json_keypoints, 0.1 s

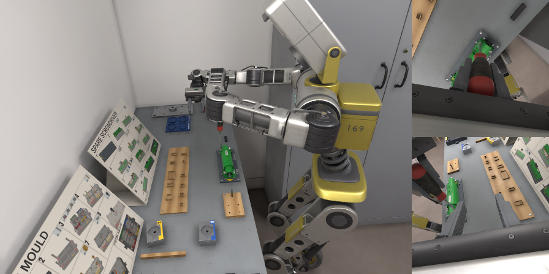R 544 -188 192, -21 86 -47, 97 24 0, 50. L 417 -130 176, 0 0 -100, -73 -68 0, 29. Base. Camera 128 903 758, 28 -81 -52, -96 -29 -7
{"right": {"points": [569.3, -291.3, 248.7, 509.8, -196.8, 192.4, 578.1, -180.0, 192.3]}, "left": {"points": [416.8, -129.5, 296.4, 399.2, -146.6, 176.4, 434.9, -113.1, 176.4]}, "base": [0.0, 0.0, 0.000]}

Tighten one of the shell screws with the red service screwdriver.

{"right": {"points": [569.6, -291.4, 248.4, 510.1, -196.9, 192.2, 578.5, -180.1, 192.0]}, "left": {"points": [416.9, -129.6, 298.4, 401.6, -144.2, 178.4, 432.5, -115.5, 178.4]}}
